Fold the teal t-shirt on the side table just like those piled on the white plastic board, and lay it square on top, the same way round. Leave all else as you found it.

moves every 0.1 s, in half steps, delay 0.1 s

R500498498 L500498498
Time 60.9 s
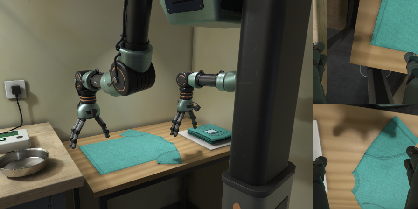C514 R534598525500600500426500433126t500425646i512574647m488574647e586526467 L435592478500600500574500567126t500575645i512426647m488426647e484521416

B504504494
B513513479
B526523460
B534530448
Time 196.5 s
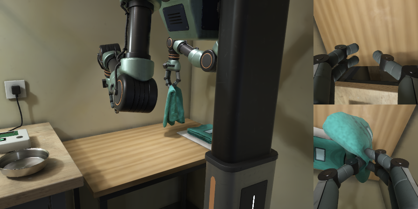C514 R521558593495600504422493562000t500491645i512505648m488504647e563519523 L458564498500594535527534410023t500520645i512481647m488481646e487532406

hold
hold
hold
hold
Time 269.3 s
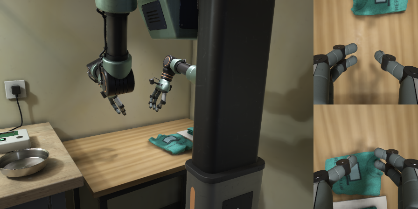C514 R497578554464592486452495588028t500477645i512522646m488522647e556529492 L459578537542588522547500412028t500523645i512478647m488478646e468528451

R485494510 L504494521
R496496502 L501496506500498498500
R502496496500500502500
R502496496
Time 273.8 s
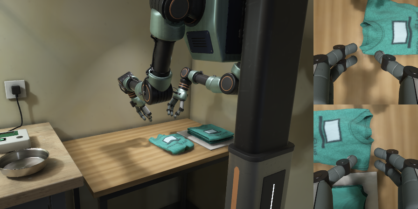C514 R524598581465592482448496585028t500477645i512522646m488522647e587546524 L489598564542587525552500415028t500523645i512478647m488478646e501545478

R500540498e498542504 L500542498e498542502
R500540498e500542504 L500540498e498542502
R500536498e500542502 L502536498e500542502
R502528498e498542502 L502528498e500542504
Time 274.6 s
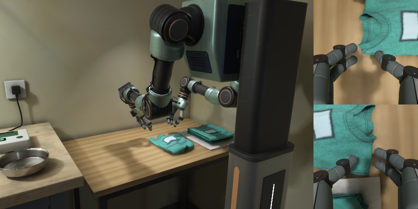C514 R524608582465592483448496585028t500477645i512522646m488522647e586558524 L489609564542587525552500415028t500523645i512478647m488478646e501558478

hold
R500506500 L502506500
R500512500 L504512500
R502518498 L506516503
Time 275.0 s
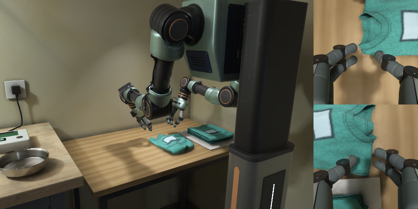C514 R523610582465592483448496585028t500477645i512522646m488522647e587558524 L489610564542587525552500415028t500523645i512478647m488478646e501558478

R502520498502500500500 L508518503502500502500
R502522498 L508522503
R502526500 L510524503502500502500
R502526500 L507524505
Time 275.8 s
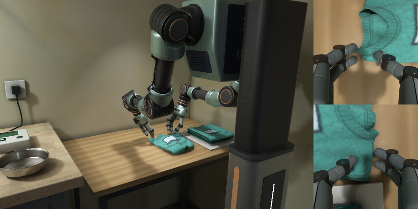C514 R524621582466592484448495585028t500477645i512522646m488522647e587558525 L492620566540588527552502415028t500523645i512478647m488478646e503557479

R502520500 L508520503
R502520500 L506518503500500502500
R500516498502500500500 L506514503
hold
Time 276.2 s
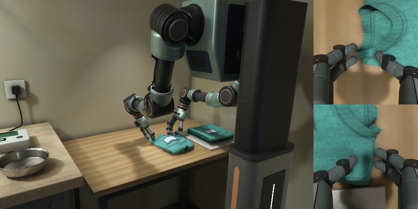C514 R524624582465592484448495585028t500477645i512522646m488522647e587558526 L493624567539588526552503415028t500523645i512478647m488478646e503557480

L502502498
hold
L502502498500500500500m500499501
Rm500501500
Lm500498501
hold
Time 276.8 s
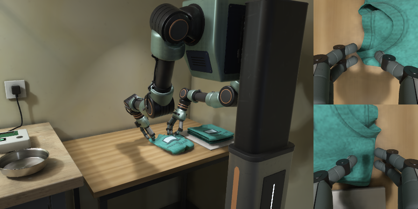C514 R524625582465593485448494585028t500477645i512522646m488522646e587558525 L493624567538588527552504415028t500523645i512478647m488479646e503557481

Rt500504500i500496500m500496500 Lt500495500i500505500m500503501
R502504496 L505502494m500504501
R505504493t500504500i500496500m500495500 L505502493i500505500
R507504491t500504500i500496500m500495500 L507504491t500495500i500505500m500505500
R507504491t500504500i500496500m500495500 L507504491i500505500m500506499
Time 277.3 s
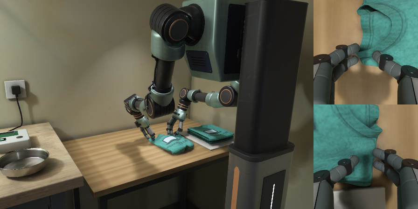C514 R524625582465593485448494585021t500481645i512518646m488520647e587558525 L493624567538588528552504415020t500519645i512483647m488480647e504557480

R505504491t500504500i500496500m500495500 L507504489t500495500i500505500m500507499
R505504489t500504501i500496501m500494500 L505504489t500495500i500505500
R507504489t500504500i500496500 L505504489t500495500i500505500m500505500
R507504489t500505500i500495500m500494500 L505504489t500495500i500505500m500505500
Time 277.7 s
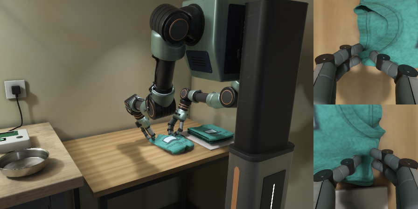C514 R524624581465593485448494585012t500486646i512513647m488516647e588559523 L494624566538588527552504415009t500513645i512489647m488485646e504558479

R505504489t500505500i500494500m500494500 L505504489t500495500i500505500m500505500
R505504489t500505500i500495500m500494499 L505504491t500495500i500505500m500506500
Rt500505500i500495500m500493499 L505504493t500495500i500506500m500506500
Rt500505500i500494500 Lt500495500i500506500m500506500
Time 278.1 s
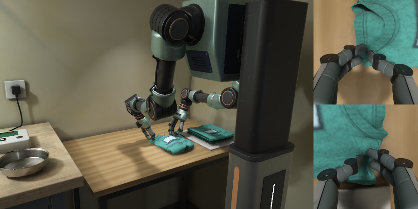C514 R525624580465593485448494585002t500491646i512508647m488513647e588560522 L494624565538588528552504415000t500507646i512494647m488487647e505558478

Rt500505500i500494500m500494500 Lt500495500m500507500
Rt500506499i500494499m500494499 Lm500507499
Rt500502499m500493499 Lt500496499m500507499
Rm500492499 Lm500507499
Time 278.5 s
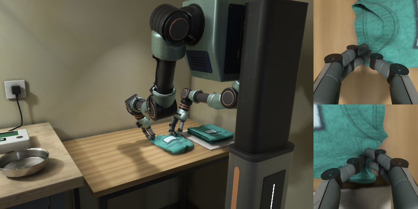C514 R525624580465593485448494585000t500493647i512505648m488511648e588560522 L495624565538588528552504415000t500505647i512496648m488491648e505558478

Ri500496499 Lm500507499
Rm500492499 Li500504498m500506498
Rm500491499 Lt500485492i500513493m500512494
Rt500507497i500494497m500493497 Lt500475485i500521488m500520489
Rt500518491i500485492m500485492 Lt500470479i500525485m500524486
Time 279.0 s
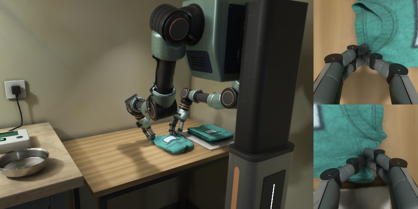C514 R525624580465593486448493585000t500492647i512504648m488507649e588560522 L495624565538588527552504415000t500501645i512498647m488498645e505558478

Rt500527484i500477488m500478488 Lt500474482m500519489
Rt500530480i500475485m500475486
Rt500527481i500481488 Li500519489m500516491
Rt500525483i500487491
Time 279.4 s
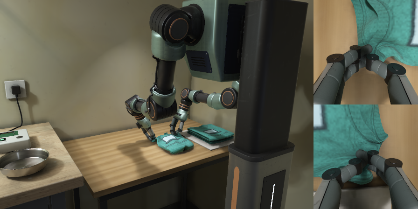C514 R525624580465593485448494585000t500497644i512492643m488507647e588560522 L495625565539588527552503415000t500497643i512502645m488501644e505558478

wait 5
R498502504 L493494505502500500500
R492496513500500502500 L486490515
R485490522 L479486522504500502500t500480486i500518489m500514492
R483486526502500504500t500522486i500489493m500477488 L479484526504500502500t500486491i500513493m500510495
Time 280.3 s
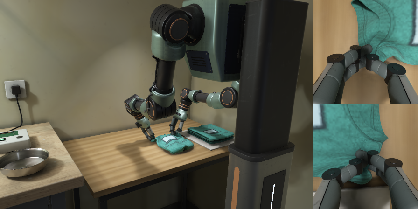C514 R524624582464592485448494585000t500498643i512492642m488507647e587558525 L493624567538588528552504415000t500497643i512502645m488501644e503557480

R480484530504500504500t500517490i500493496m500481491 L477484526506500503500t500491495i500509496m500505498
R480484530505500507500t500511495i500497499m500486494 L475484525506500503500t500489494i500510495m500507497
R478482532509500507500t500510495i500498499m500487494 L473486527507500505500t500486491i500513493m500510495
R478486532509500507500 L473486529509500507500t500483489i500515491m500512493
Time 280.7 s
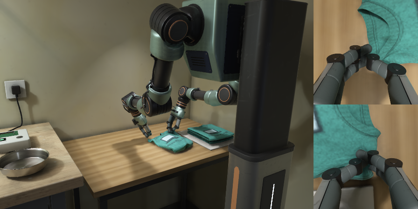C514 R520621588461591487448490585000t500498644i512493643m488507648e586556530 L488621572537588531552508415000t500498643i512502646m488500645e499555484

R476488534511500509500 L472488531511500507500t500507502i500494501m500495502
R476490534511500509500 L473492529511498507500
R476492534511500509500 L470492531511498507500
R474494531511498509500 L473494529511500507500t500505501m500497501
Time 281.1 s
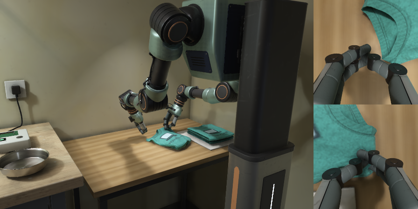C514 R514619596456590494449481584000t500498644i512494643m488507648e584553534 L481619579532587537552517416000t500500643i512499646m488499645e496552487

R477498530511498509500 L473496529511500507500t500503500i500498500m500498500
R477498530511500507500 L473500527511500507500t500504501m500498501
R477500530511500507500 L475500527511500507500t500505501i500496501m500496502
R477500528511500509500 L477500526511500507500t500504501
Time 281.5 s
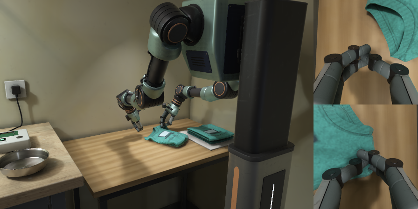C514 R509619602451587500450471581000t500498644i512494643m488507648e581550538 L475619585528586544551526418000t500500642i512500645m488499644e492549490

R479502526509500509500 L477502524509500507500t500504501
R481502524509500507500 L477502522509500507500t500505502
R481502522509500507500 L481502522509500507500t500505501i500495502m500495502
R484504518507500507500 L484502518507500505500
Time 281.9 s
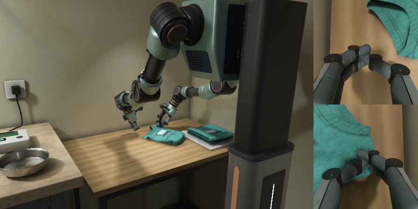C514 R504620608446584505451464579000t500498644i512494643m488507648e580547542 L471620590524584549549533419000t500500642i512500645m488499645e489545493

R486502517507500505500 L484500516507500505500t500505501
R488500515506500505500 L486500513506498505500t500505501i500494502m500494502
R493498505504500502500 L493500505t500506501
Lt500506502i500493503m500493503
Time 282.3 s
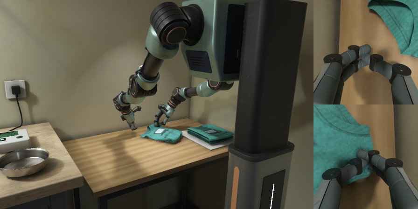C514 R501621612443582509452458577000t500498644i512494643m488507648e577541547 L467621595520582553548539422000t500501641i512500644m488499644e486540498

Lt500506502
hold
Lt500506502i500492503m500492503
hold
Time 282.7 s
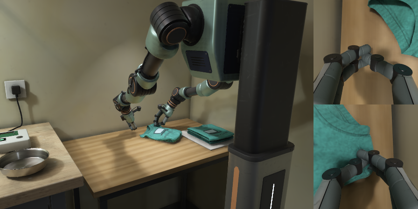C514 R501621612443582509453458577000t500498644i512494643m488507648e577542547 L467621595520582553548539422000t500502641i512500644m488499644e486540498

R502496496 L502496496
R505494494 L505494494
Lt500506502
hold
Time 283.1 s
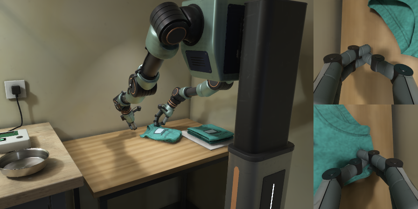C514 R501620612443582509453458577000t500498644i512494643m488507648e578543546 L467621595520582553548539422000t500504641i512497646m488492647e487541497

Lm500501500
Lt500493497i500506497m500508497
Lt500506502i500499501m500501501
Lt500506503i500499501
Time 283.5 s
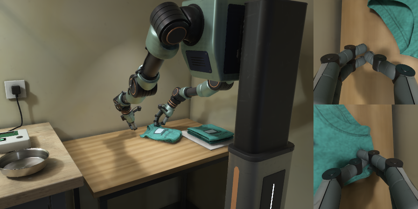C514 R501621612443582509453458577000t500498644i512494643m488507648e578543546 L467621595520582553548539422000t500505641i512495646m488495646e487541497

Lt500506503i500498501m500498501
Lt500502502
Lt500500501i500501500m500501500
L500496496t500499501m500501500
Lt500497500
Lt500497500i500501500m500501500
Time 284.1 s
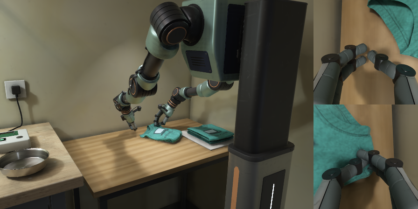C514 R501621612443582509453458577000t500498644i512494643m488507648e578543546 L467621595520582553548539422000t500511645i512494647m488494647e487541497

Lt500496500
Lt500496500i500501499
Lt500493496i500508496m500508496
Lt500483490i500516492m500516492
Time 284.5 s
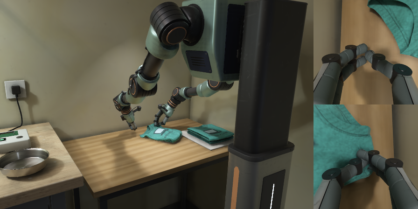C514 R501621612443582509453458577000t500498644i512494643m488507648e578543546 L467621595520582553548539422000t500506645i512496646m488496647e487541497

Lt500475483i500522487m500522487
Lt500481489i500516491m500516491
Lt500489494i500510495m500510495
Lt500496497i500504498m500504498
Lt500502500i500499500m500499500
Lt500503501i500498501m500498501
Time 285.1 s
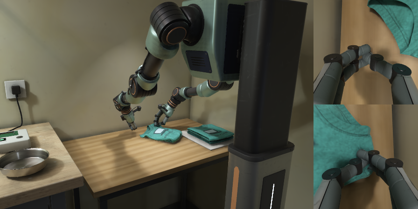C514 R501621612443582509453458577000t500498644i512494643m488507648e578543546 L467621595520582553548539422000t500504643i512499645m488499645e487541497

Lt500503501i500498501
hold
hold
Lt500501500
hold
hold
Lt500500501i500501500
hold
Lt500499501
Lt500499500m500501500
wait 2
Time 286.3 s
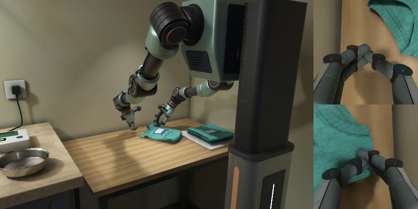C514 R501621612443582509453458577000t500498644i512494643m488507648e578543546 L467621595520582553548539422000t500506644i512497646m488497646e487541497

Lm500501499
hold
Li500502499m500501499
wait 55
L502496496
L505492494498496500500t500502500i500499500m500499500
L509486491494492499500t500510501i500490501m500489501
L512482487490490499500t500517501i500484500m500481501
L514482485488488497500t500517501i500480501m500480501
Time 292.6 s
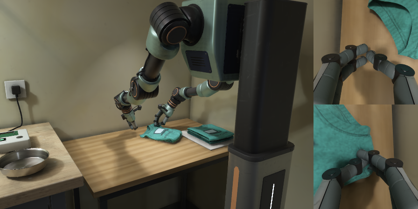C514 R501621612443582509453458577000t500498644i512494643m488507648e578543546 L468619593518584551552536422008t500515645i512490646m488489647e489544495

L514480485486484496500i500485500m500486500
L514480483484482498500
L516482484484482498500
L518484484484482498500
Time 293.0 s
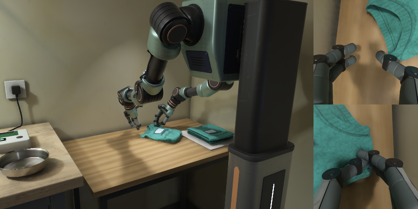C514 R501621612443582509453458577000t500498644i512494643m488507648e578543546 L471616590514589544562526426033t500526645i512476647m488476647e494547493

L520486486484482496500
L522488486482482496500
L524492487483482494500
L522492486483482494500
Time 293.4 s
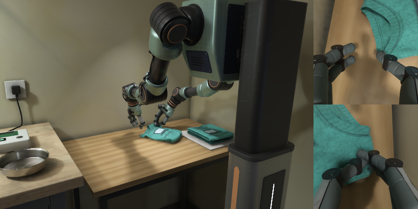C514 R501620612443582509453458577000t500498644i512494643m488507648e578543546 L475614588512593535572516432034t500526645i512475647m488475647e498547494

L522496486483482494500
L523498489485482494500
L521500488487484494500
L519500488487486494500
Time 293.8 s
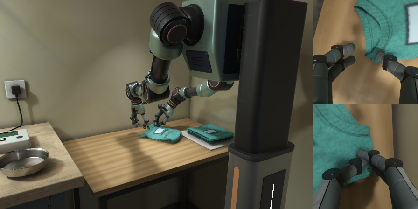C514 R501620612443582509453458577000t500498644i512494643m488507648e578543546 L479614586513596527580506440034t500526645i512475647m488475647e499546496

L517500490488488497500
L515500492490490497500
hold
L502498496
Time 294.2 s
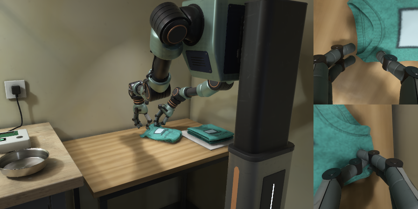C514 R501620612443582509453458577000t500498644i512494643m488507648e578543546 L482614584513597520584500446034t500526645i512475647m488475647e501544498

hold
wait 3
L500500498
hold
hold
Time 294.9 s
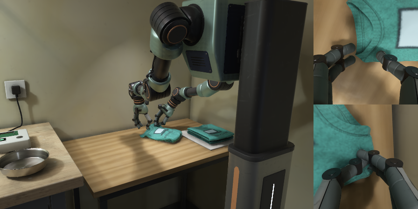C514 R501621612443582509453458577000t500498644i512494643m488507648e578543546 L482615584514597520584499446034t500526645i512475647m488475647e500544498

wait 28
L500504498500498500500
L502510498
L502516496
L502518496500498502500
